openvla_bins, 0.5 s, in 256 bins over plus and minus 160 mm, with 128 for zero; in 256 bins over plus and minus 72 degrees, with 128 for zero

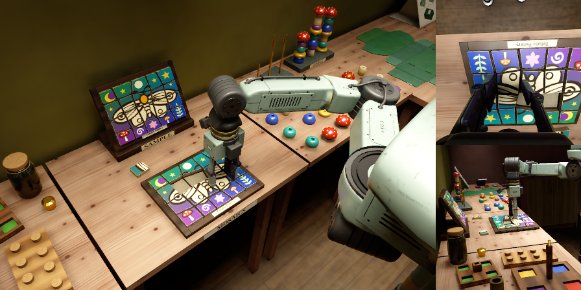R 10 76 924, -3 72 69, -80 40 -46, 47. Base. Camera 1418, 3 -73 -69

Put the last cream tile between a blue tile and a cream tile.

128 116 127 128 128 127 101 128 128 128
